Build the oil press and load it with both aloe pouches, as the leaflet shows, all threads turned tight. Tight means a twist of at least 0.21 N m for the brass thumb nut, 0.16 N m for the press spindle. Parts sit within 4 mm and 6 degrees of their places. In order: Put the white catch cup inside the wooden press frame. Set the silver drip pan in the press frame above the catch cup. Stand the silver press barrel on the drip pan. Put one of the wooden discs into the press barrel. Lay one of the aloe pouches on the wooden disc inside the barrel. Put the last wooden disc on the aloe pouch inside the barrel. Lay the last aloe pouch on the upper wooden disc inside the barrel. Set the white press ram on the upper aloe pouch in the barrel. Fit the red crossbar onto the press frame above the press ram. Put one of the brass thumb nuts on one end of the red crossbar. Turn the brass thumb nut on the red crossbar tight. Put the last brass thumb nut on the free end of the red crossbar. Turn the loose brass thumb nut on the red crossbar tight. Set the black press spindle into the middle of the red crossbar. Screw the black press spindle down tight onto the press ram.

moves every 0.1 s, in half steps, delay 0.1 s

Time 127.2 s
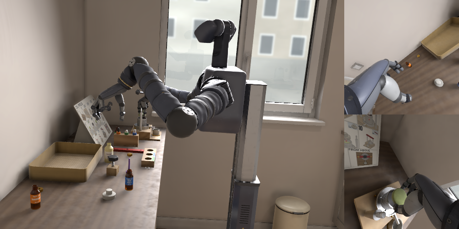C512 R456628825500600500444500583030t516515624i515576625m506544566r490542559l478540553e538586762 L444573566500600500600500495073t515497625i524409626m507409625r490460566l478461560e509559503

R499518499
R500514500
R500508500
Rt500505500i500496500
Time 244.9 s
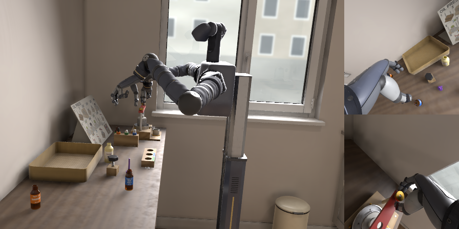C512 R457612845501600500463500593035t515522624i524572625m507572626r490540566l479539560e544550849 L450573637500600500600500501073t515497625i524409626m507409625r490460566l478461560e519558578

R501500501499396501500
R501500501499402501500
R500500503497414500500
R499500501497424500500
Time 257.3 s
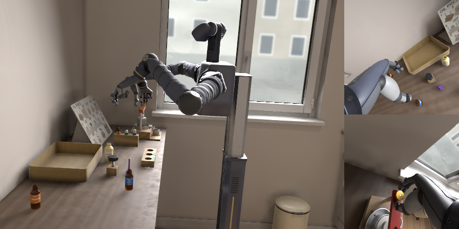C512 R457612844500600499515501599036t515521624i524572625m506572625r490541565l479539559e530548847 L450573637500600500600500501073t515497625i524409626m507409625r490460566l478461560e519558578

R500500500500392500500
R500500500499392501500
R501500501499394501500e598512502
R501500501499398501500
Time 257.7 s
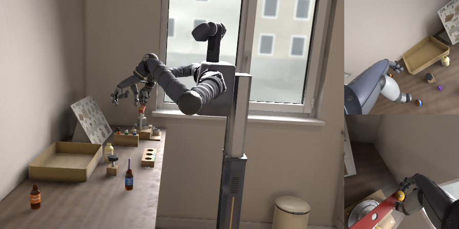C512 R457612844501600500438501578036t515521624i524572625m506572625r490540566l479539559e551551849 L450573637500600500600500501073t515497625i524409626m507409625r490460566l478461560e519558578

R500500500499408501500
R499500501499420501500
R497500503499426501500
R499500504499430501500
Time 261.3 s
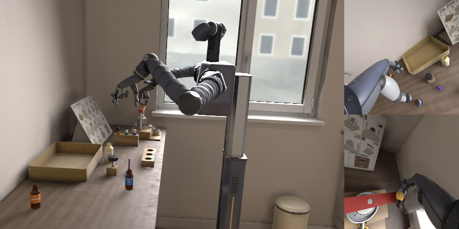C512 R457612845500600499432500573019t514528624i523564626m505561625r490542556l478542551e549549849 L450573637500600500600500501073t515497625i524409626m507409625r490460566l478461560e519558578

R499502496500608497500
R499502496500608497500
R499502496500608497500
R499500496500610497500e405502475
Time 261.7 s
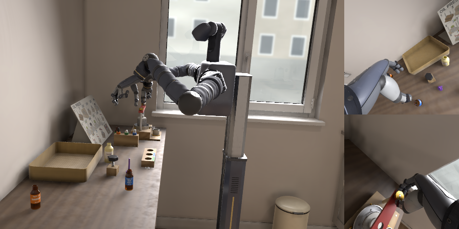C512 R457612845499600499505501600019t515528624i523564626m505561625r490542556l478542550e528551847 L450573637500600500600500501073t515497625i524409626m507409625r490460566l478461559e519558578

R497500497500610497500
R497502497501608499500
R497502497500600500500t504530489m500487494r500501500e441498474 Le500498500
R497500497499586499500e455486480
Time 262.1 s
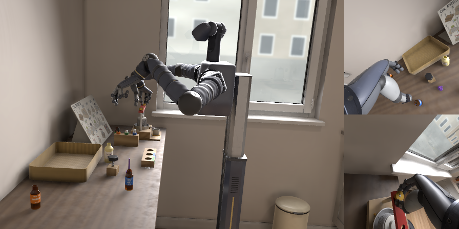C512 R457613844500600500576500565019t516528624i523564626m505561625r490542556l478542550e513551841 L450573637500600500600500501073t515497625i524409626m507409625r490460566l478461560e519558578

R496500499499558499500t502515496i499490497m500493497
R496500499500526500500t501500500i500499500m500499500r500499500
Rt500499500i500501500m500501500
Rt501497500i499502500m500502500
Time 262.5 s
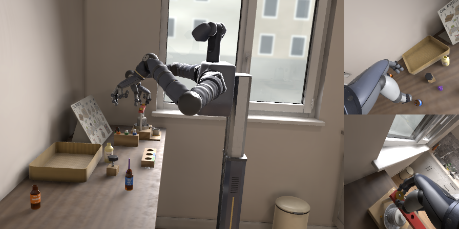C512 R457612844500600500594500535022t515527624i523565626m505562626r490542556l478542550e510550839 L450573637500600500600500501073t515497625i524409626m507409625r490460566l478461559e519558578

Rt501497500i499503500m500503500
Rt500494500i500507500m500509500r500499502l500499501
R500500500t500496500i501506499m501509499l500499503
Rt500498500i501503499r500499506l501498506
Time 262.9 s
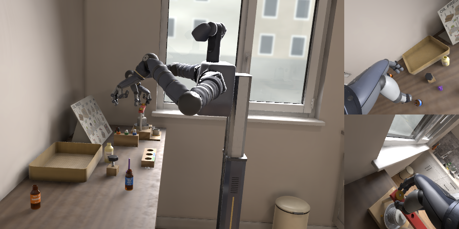C512 R456613844500600500594500535033t515522624i523571626m505569626r490541557l478541551e509550839 L450573637500600500600500501073t515497625i524409626m507409625r490460566l478461559e519558578

Rm501501500r500499504
R501500501500482500500i500499500l500499502e503492503
R500500500500452500500t500501500r500500502l500500502
R500500500500422500500
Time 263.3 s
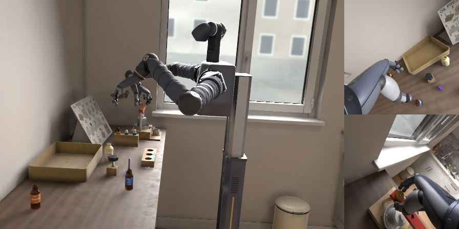C512 R456613844500600500590500544036t515521624i524572625m506572625r490540562l478539556e511549840 L450573637500600500600500501073t515497625i524409626m507409625r490460566l478461560e519558578

R501500501500400500500r500500502
R503500503500388500500r500500502l500500502
R503500503501384499500r500500502
R501500501501384499500r500500502
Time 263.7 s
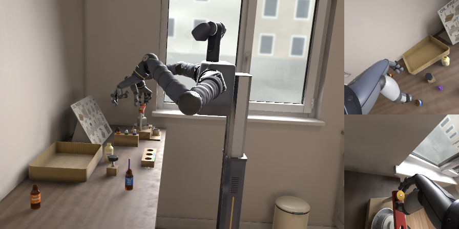C512 R456613845500600500534500594035t516522624i523572625m506572625r490540565l478539559e525549846 L450573637501600500600499501073t515497625i524409626m507409625r490460566l478461559e519558578

R500500500500384500500
R503500500499384501500
R503500500499382501500e610512506
R501498501500390500500
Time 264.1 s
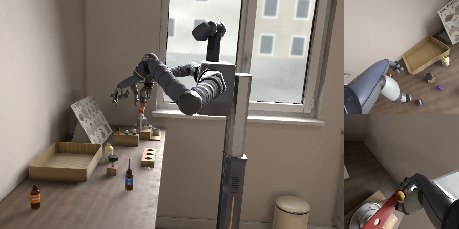C512 R457613845501600500448500586035t516522624i523572625m506572625r490540566l478539559e548550849 L450573637500600500600499501073t515497625i524409626m507409625r490460566l478461560e519558578

R499498501499406501500
R499500501499418501500
R499502501499424501500
R497500503499428501500
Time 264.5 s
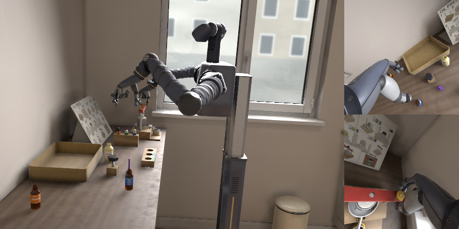C512 R457613844501600501405500532035t516522624i523572625m506572625r490540566l478539559e559550849 L450573637500600500600500501073t515497625i524409626m507409625r490460566l478461560e519559578

R500500503499430501500
R500498503500432500500
R499498501500430500500
R499500499500426500500
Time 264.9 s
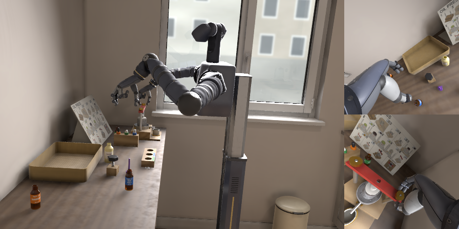C512 R457613845500600501402500480035t516522624i523572625m506572625r490540566l478539559e557550849 L450573637500600500600500501073t515497625i524409626m507409625r490460566l478461560e519559578

R499500499499426501500t499504500i500496500m500496500
R499500499499424501500i500495500m500495500
R500500500500428500500t500504500i500495500m500495500
R500498500500456500500t500504500i500495500m500495500
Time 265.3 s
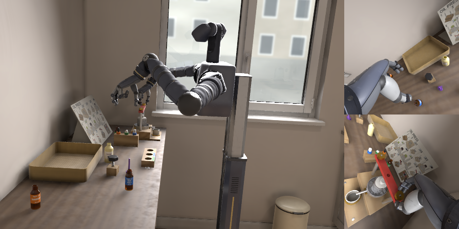C512 R456613845500600500428500431028t515525624i523568625m506568625r490540566l478539559e546550849 L450573637500600500600500501073t515497625i524409626m507409625r490460566l478461559e519559578

R499500499500484500500t500504500i500495500m500495500
R501500499t500499500i500499500m500495500
Rt500502500i500499500m500499500
Rt501514497i499494498m500495498r500500499l501500499
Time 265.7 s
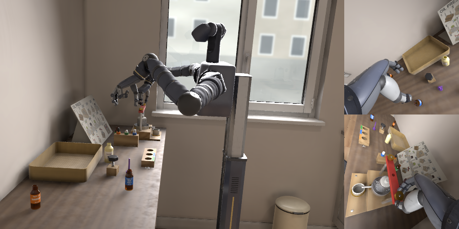C512 R456612845500600500438500422025t515525625i524565626m506564626r490540566l478539559e544550849 L450573637500600500600500501073t515497625i524409626m507409625r490460566l478461560e519559578

Rt503526492i498488496m499490495r500500497l501500497
R500500500500516500500t504532487i498484494m499485493
R501500499500542500500r500500497l500500497
R501500499500562500500i498484495r500500497
